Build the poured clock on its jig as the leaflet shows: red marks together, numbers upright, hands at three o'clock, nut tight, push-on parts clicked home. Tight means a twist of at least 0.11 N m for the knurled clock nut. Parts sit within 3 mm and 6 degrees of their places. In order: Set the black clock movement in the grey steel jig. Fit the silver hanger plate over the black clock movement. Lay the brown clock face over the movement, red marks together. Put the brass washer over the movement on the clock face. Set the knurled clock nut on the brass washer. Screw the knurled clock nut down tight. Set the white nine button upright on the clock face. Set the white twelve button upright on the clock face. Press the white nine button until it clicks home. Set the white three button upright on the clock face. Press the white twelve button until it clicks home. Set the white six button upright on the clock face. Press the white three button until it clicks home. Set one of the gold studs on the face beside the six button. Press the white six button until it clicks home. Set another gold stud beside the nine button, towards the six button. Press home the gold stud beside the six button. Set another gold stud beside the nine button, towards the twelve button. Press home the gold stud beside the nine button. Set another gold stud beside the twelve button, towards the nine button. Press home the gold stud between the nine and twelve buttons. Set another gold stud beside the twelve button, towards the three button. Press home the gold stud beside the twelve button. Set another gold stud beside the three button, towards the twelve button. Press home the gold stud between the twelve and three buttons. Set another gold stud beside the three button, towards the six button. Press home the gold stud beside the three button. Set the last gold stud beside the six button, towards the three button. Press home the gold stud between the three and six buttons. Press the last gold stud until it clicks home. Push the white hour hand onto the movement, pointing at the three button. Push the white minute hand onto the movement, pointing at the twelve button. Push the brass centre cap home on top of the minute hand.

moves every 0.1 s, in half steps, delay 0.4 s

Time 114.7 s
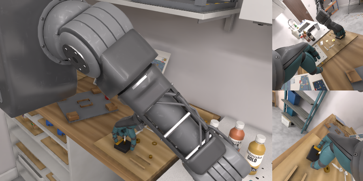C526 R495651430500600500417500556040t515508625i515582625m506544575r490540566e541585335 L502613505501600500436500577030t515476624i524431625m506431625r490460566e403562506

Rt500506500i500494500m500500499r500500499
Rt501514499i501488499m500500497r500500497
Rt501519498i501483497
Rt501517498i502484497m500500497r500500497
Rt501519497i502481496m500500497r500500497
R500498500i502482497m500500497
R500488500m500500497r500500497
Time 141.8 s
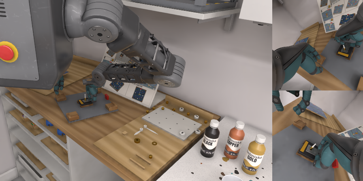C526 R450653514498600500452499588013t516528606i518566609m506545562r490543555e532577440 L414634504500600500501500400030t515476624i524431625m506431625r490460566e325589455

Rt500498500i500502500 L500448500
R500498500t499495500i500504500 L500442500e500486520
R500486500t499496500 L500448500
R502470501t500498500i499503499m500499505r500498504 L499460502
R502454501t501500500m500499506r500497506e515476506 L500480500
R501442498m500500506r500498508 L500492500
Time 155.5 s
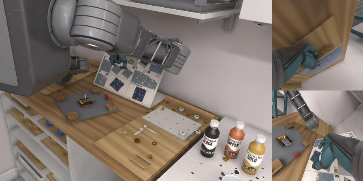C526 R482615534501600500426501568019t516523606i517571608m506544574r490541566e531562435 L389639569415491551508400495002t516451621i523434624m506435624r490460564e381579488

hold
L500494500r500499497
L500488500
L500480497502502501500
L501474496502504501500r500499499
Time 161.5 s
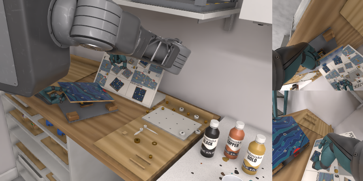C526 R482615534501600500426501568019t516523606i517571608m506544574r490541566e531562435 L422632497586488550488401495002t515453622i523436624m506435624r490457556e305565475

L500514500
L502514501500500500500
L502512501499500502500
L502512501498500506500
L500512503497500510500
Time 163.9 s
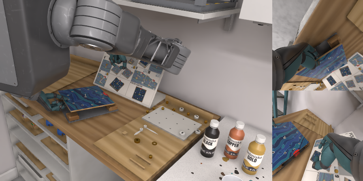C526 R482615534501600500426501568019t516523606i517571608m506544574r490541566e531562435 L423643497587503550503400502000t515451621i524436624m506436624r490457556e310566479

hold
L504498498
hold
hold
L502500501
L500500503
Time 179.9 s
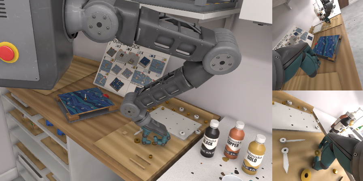C526 R527657436500600500600500505020t517523606i517570607m506544574r490541566e558547405 L392614535500600500402500517000t521456580i517452624m507456574r490460566e313547476

Ri500495500
Rt500497500
Ri501495500
hold
Ri501496501
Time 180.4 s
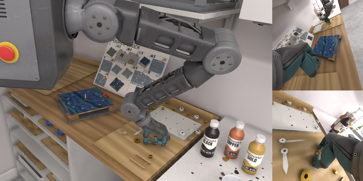C526 R527657436501600500600499505013t517527606i517566607m506544574r490541566e558547405 L393614535500600500402500517000t521456580i517452624m507456574r490460566e313547476

Ri500496501
Ri500496500
Ri500495500
Ri501495500
hold
Ri501495500
Rt500502500i500499499
Rt500505499i500497498m500500497r500500498
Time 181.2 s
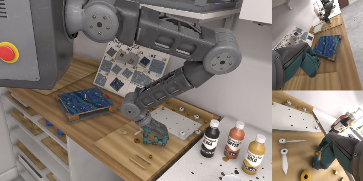C526 R527657436501600500600499505012t517524606i518559608m506544574r490541566e558547405 L393614535500600500402500517000t521456580i517452624m507456574r490460566e313547476

Rt500506499i500496498r500500497
Rm500500497
Rt501503499m500500497r500500497
Rm500500497r500500497
Rm500500497
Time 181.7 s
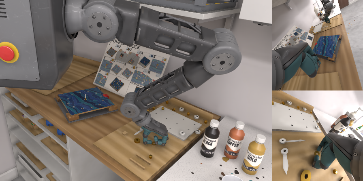C526 R527657436501600500600499505010t517527606i518558607m506544573r490541565e558547405 L392614535500600500402500517000t521456580i517452624m507456574r490460566e313547476

Rm500500497r500500497
hold
R498504499m500500497r500501497
R498498499
R498488499t500502498m500500497r500501498
R495472504
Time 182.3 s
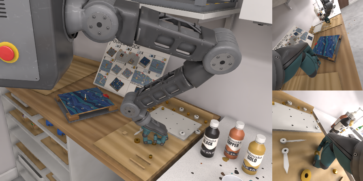C526 R527657436500600500600500505009t517528607i518559608m506544568r490541560e558547405 L392614535500600500402500517000t521456580i517452624m507456574r490460566e313547476

R490460510500496500500
R476456522500490500500i501494497m500501499r500501499
R462458534500486500500
R446466552500480500500
R436476565500476500500
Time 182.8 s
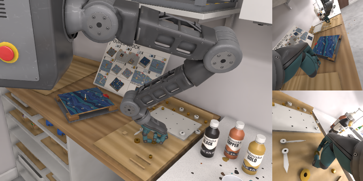C526 R526654436500600499600500505009t518528607i518559609m506544564r490542557e558545404 L392614535500600500402500517000t521456580i517452624m507456574r490460566e313547476

R427482571500472500500
R422480571500472500500e477564538
R417476571500470500500
R416474569502468501500
R414480568502468501500
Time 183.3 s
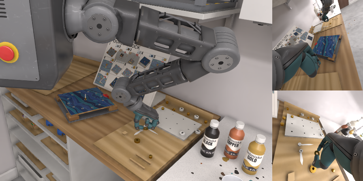C526 R516645447500600499598500519009t518528607i518559609m506545563r490543556e557548407 L392614535500600500402500517000t521456580i517452624m507456574r490460566e313547476

R417486571500470500500
R418492573500470500500
R418494573500470500500
R418496573500468500500e450540560
R418498573500468500500e449532562
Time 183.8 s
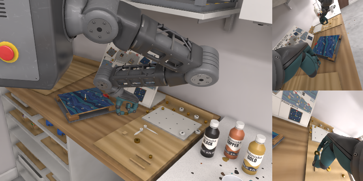C526 R495639465500600500589500545009t518528607i518559609m506545563r490543556e550564417 L392614535500600500402500517000t521456580i517452624m507456574r490460566e313547476

R418500573502468501500e447526560
R416502572500470503500
R419502572502470501500
R424504568500472500500
R433506560500474500500t498502498
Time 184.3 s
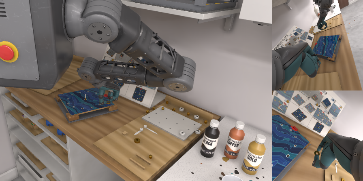C526 R474638484501600499574500567009t518528607i518559609m506545563r490543556e538577432 L392614535500600500402500517000t521456580i517452624m507456574r490460566e313546476

R440506553502478501500e460504540
R452508544502482501500
R461508536502486501500
R472510524500490500500
R484510515500492500500
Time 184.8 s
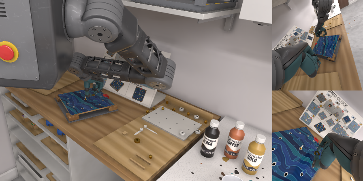C526 R454639502501600499554500584009t517528607i518559609m506545563r490543556e524582445 L392614535500600500402500517000t521456580i517452624m507456574r490460566e313547476

R494508508
hold
hold
hold
hold
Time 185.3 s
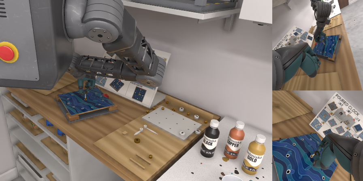C526 R445641510501600500544500590009t516528607i518559609m506545563r490543556e517583451 L392614535500600500402500517000t521456580i517452624m507456574r490460566e313547476

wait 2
R500504500
R500506503
R500506503
R502504501
R502506501
R502508501
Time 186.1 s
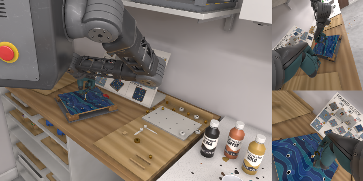C526 R445642511500600500543500590009t516528607i518559609m506545563r490543556e517583451 L392614535500600500402500517000t521456580i517452624m507456574r490460566e313547476

R500512500
R500516500
R500518500
R500518500
R500518500
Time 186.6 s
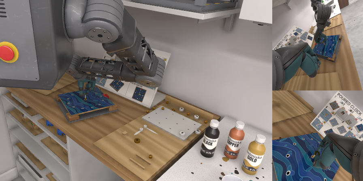C526 R445643511501600500543500590009t516528607i518559609m506545563r490543556e517583451 L392614535500600500402500517000t521456580i517452624m507456574r490460566e313547476

R500518500
R500516500
R500516500
R502514501
R502510501
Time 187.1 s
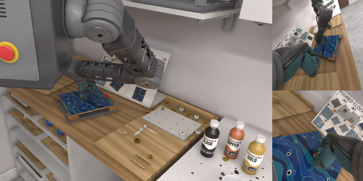C526 R445648511501600500543500590009t516528607i518559609m506545563r490543556e516584450 L392614535500600500402500517000t521456580i517452624m507456574r490460566e313547476

hold
hold
hold
hold
hold
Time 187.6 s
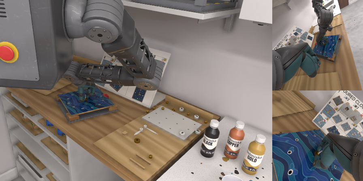C526 R445651511500600500543500590009t516527607i518558608m506545563r490543556e515586449 L392614535500600500402500517000t521456580i517452624m507456574r490460566e313547476

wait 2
R501504498t500501499i501497498
Rt500501500i500499500
Rt500498500i500502500
R501500498t499495500i499505500e502494504
R508494493500502500500t499490501i498515500m500499503r500499502
R515486484500506500500t498488500i498516500m500499507r500499505
R527482468500514500500t500496499i499509499m500498507r500499505
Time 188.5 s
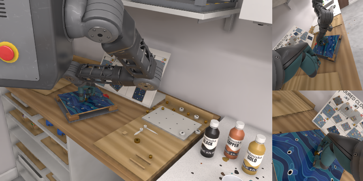C526 R445651511500600500543500590010t516527607i518558608m506545563r490543556e515586449 L392614535500600500402500517000t521456580i517452624m507456574r490460566e313547476

R538482453500520500500t501502499i500502500m500499507r500499506
R552486437500526500500t502505499i500499500m500500505r500499505
R563490425500530500500t501503500r500499504e547494458
R570494420498534499500m500501502r500499503 L500500500
R571496418498534499500
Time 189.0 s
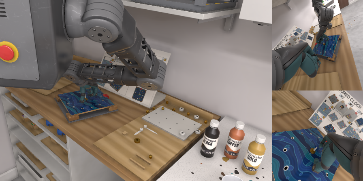C526 R449648507500600500549500587026t515517607i516574607m506543569r490542561e518585448 L392614535500600500402500517000t521456580i517452624m507456574r490460566e313547476

R571498416500534500500r500500501
R572500414500536500500
R571500416500536500500e545480446
R569502417498534499500e544472451
R572502417498534499500
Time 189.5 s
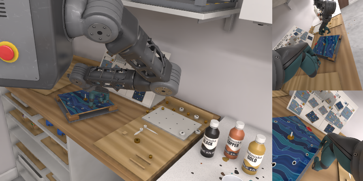C526 R465646487500600500571500570022t516521607i516573608m506544574r490540566e529584436 L392614535500600500402500517000t521456580i517452624m507456574r490460566e313547476

R571504416498536499500
R571504416500536500500
R569506417500534500500
R571506418500534500500
R567508420498532499500
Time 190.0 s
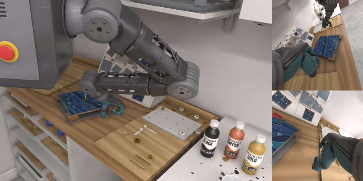C526 R483646465500600500589500545022t516521607i516573608m506544574r490540566e541578422 L392614535500600500402500517000t521456580i517452624m507456574r490460566e313546476

R559508432498528499500
R549510444500524500500
R536510459500518500500
R524508471500512500500
R511504486
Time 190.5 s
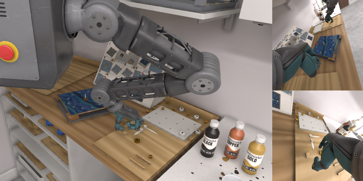C526 R501648444500600500599500517022t516521607i516573608m506544574r490540566e551565409 L392614535500600500402500517000t521456580i517452624m507456574r490460566e313547476

R504502495
hold
hold
hold
hold
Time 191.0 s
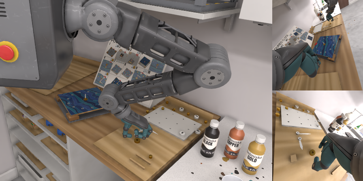C526 R507650436500600500600500505022t516521607i516573608m506544574r490540566e554558405 L392614535500600500402500517000t521456580i517452624m507456574r490460566e313547476

hold
R502508504
R506518509
R506524512
R504526511e496512509
R504522508
R502516507
R500510503
hold
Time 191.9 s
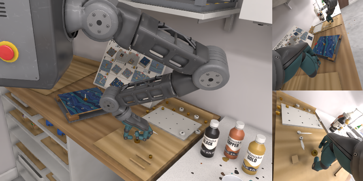C526 R508653437500600500600500505022t516521607i516573608m506544574r490540566e554560405 L392614535500600500402500517000t521456580i517452624m507456574r490460566e313547476

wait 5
Rt501505500i501495500
R500502500
Ri501495500
Ri500495500
Rt500501500i500495500
